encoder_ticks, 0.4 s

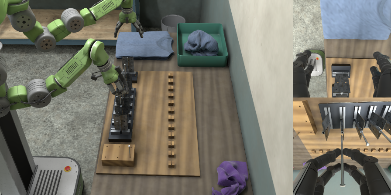R joints -20 -9 86 53 41 -134 -24, 568 -55 256, 42 0 -91, 0 100 0, 1, tips 18 -8 147, 18 9 147, -18 5 147, -18 -7 146. L joints 29 27 73 11 124 138 -83, 550 479 217, 0 7 -100, 100 0 0, 126, tips 19 74 146, 18 -74 147, -18 -74 146, -18 74 147. Torso joints 740. Base. Camera 751 -1300 1369, -4 73 -68, 100 5 -2
1816,1950,3022,2649,2515,521,1773,1,18,-8,147,18,9,147,-18,5,147,-18,-7,146,2382,2355,2873,2169,3455,3621,1103,126,19,74,146,18,-74,147,-18,-74,146,-18,74,147,740,0,0,2048

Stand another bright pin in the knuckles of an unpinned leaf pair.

1814,1931,3014,2668,2506,536,1765,0,18,-5,146,18,3,145,-18,0,145,-18,-2,145,2382,2355,2872,2169,3455,3621,1103,126,19,74,146,18,-74,146,-18,-74,146,-18,74,146,740,0,0,2048
